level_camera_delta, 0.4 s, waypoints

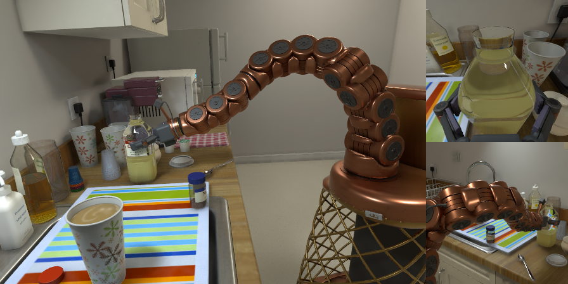R -267 277 861, -96 28 -2, -2 0 100, 96. Camera 411, -2 32 95, 100 5 0

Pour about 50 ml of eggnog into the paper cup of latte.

R496500500500499500500
